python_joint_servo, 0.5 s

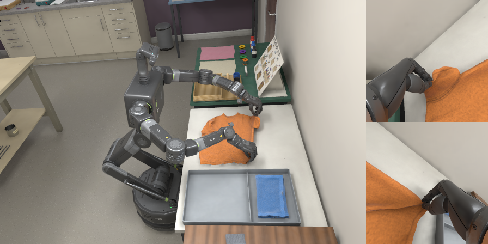R joints 87 45 -92 88 47 -53 58, 641 -234 50, 11 0 -99, 99 0 11, 0, tips 15 39 125, 22 51 126, 8 51 126, -13 47 122, -28 49 110. L joints 78 24 -69 75 39 -70 50, 674 117 77, 7 0 -100, -100 0 -7, 0, tips 14 -38 125, 21 -50 126, 5 -50 125, -13 -47 121, -28 -49 110. Torso joints 226. Base. Camera 640 -1495 1305, -21 76 -61, 98 17 -13
right.servo_j([1.513, 0.785, -1.598, 1.537, 0.828, -0.930, 1.018])
right.gripper.move(0.000)
right.move_thumb(0.015, 0.039, 0.125)
right.move_index(0.022, 0.051, 0.126)
right.move_middle(0.008, 0.051, 0.126)
right.move_ring(-0.013, 0.047, 0.122)
right.move_little(-0.028, 0.049, 0.110)
left.servo_j([1.355, 0.416, -1.206, 1.312, 0.685, -1.222, 0.875])
left.gripper.move(0.000)
left.move_thumb(0.014, -0.038, 0.125)
left.move_index(0.021, -0.050, 0.126)
left.move_middle(0.005, -0.050, 0.125)
left.move_ring(-0.013, -0.047, 0.121)
left.move_little(-0.028, -0.049, 0.110)
torso.move(0.226)
base.move(0.000, 0.000, 0.000)

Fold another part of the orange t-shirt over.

right.servo_j([1.474, 0.889, -1.581, 1.754, 0.632, -0.967, 1.182])
right.move_thumb(0.020, 0.076, 0.106)
right.move_index(0.019, 0.030, 0.116)
right.move_middle(0.005, 0.039, 0.120)
right.move_ring(-0.013, 0.048, 0.122)
left.servo_j([1.326, 0.550, -1.220, 1.666, 0.621, -1.351, 1.049])
left.move_thumb(0.019, -0.075, 0.106)
left.move_index(0.019, -0.028, 0.115)
left.move_middle(0.005, -0.041, 0.120)
left.move_little(-0.027, -0.050, 0.109)
